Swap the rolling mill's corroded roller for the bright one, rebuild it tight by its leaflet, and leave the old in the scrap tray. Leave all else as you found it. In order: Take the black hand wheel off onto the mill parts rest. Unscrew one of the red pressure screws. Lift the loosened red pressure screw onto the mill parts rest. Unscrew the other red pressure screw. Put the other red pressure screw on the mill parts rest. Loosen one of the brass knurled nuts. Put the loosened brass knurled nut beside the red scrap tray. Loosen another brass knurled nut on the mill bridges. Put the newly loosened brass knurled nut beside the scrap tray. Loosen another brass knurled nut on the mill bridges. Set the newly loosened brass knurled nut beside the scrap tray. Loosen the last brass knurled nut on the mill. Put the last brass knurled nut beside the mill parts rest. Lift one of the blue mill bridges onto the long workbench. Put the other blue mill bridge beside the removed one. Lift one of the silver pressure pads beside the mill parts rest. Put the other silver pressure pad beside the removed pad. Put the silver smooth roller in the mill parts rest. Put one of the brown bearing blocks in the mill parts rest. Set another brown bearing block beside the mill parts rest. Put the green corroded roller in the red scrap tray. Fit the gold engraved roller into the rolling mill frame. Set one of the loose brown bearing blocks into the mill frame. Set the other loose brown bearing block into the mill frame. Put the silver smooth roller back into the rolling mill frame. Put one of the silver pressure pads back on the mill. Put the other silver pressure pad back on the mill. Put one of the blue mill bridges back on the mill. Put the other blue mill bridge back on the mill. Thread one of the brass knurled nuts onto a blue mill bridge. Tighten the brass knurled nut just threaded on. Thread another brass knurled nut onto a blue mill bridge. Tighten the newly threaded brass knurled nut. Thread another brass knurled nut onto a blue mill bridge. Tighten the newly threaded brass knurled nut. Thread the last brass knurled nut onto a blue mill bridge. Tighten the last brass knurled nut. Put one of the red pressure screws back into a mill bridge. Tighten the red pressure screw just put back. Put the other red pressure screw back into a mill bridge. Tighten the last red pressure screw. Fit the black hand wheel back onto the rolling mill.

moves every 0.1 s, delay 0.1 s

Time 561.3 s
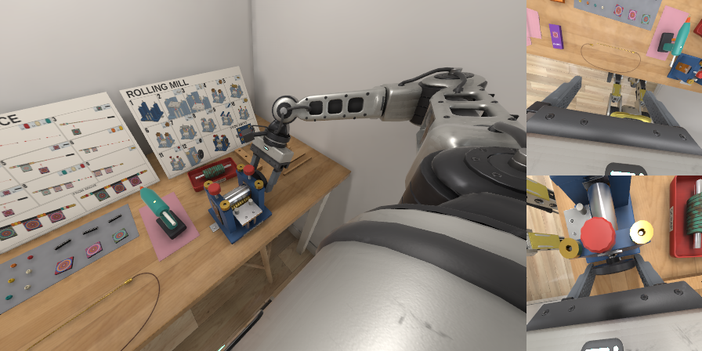C546 R497603334469591473435500576071e582539328 L412536252500600500576500565110e392498185 E460546

hold
hold
R501492500501500498500
R503477501504500495500
R505466501506500493500
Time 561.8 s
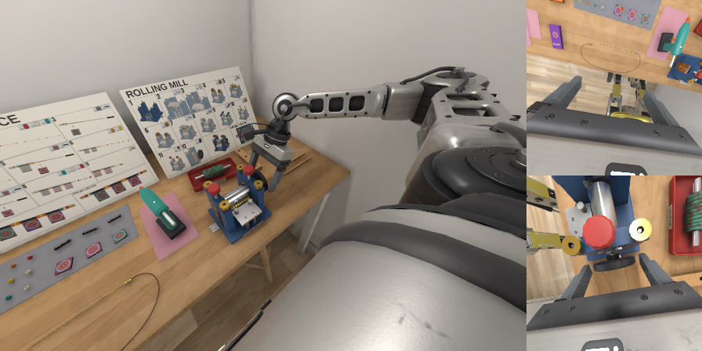C546 R497600335471592475435500576085e582538328 L412536252500600500576500565110e391498185 E460546

R507461499508500491500
R510459499509500489500
R514459499510500488500
R516464498510500487500
R518472497510500487500
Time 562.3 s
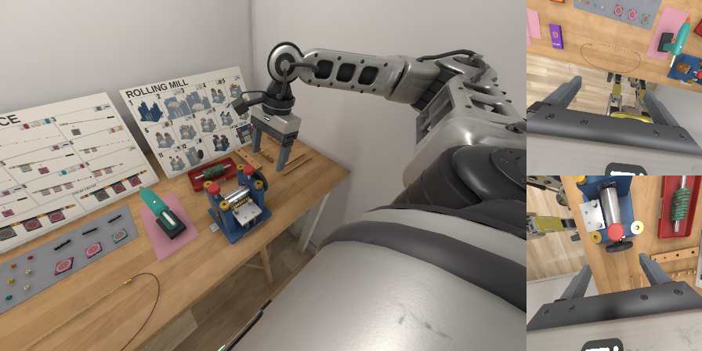C546 R503578334489599491435500576085e581533328 L412536252500600500576500565110e391498185 E460546

R514482498508500490500
R507492500
hold
hold
hold
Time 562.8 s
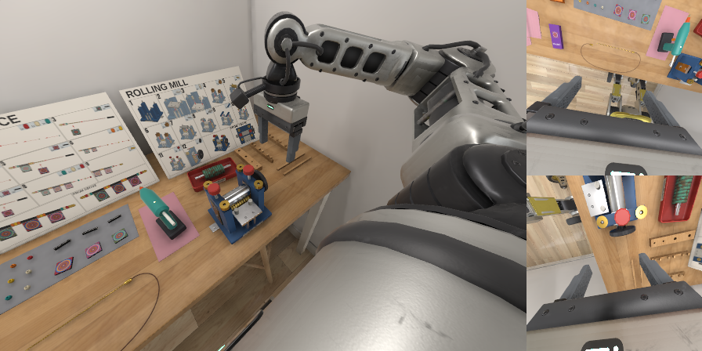C546 R508572334500600500435500576085e579531329 L412536252500600500576500565110e391498185 E460546

hold
hold
R500501499
hold
hold
R499500500
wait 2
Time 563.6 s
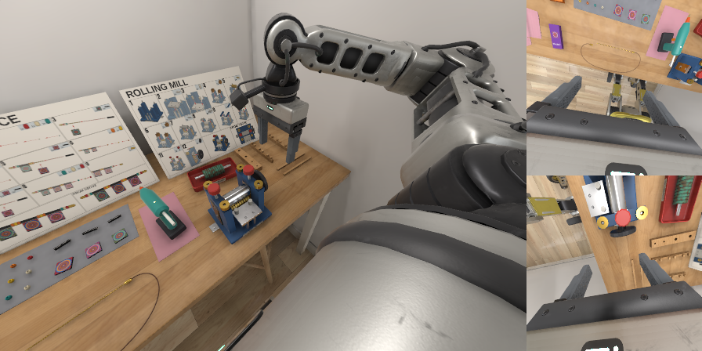C546 R508572334500600500435500576085e579531330 L412536252500600500576500565110e391498185 E460546

hold
hold
hold
hold
hold
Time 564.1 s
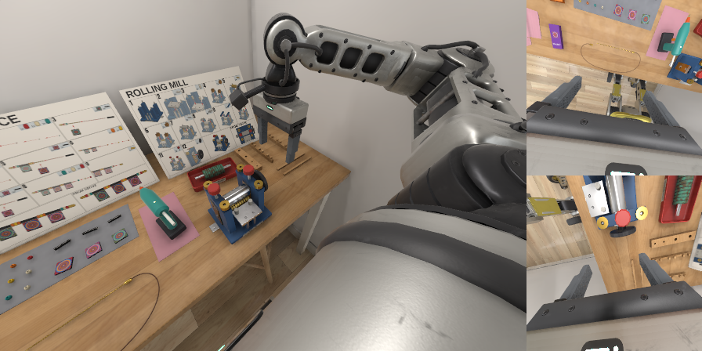C546 R508572334500600500435500576085e578531330 L412536252500600500576500565110e391498185 E460546

hold
hold
hold
hold
hold
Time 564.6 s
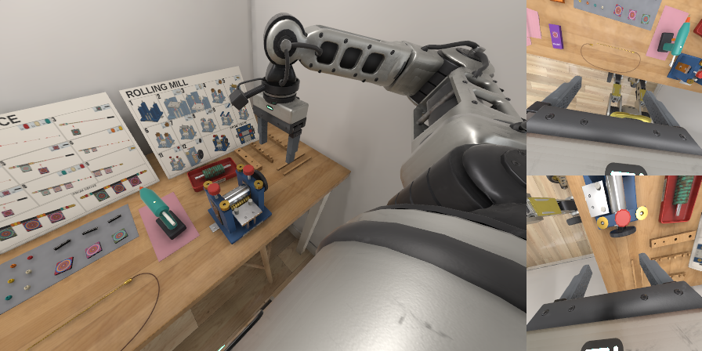C546 R508572334500600500435500576085e578531330 L412536252500600500576500565110e391498185 E460546

done
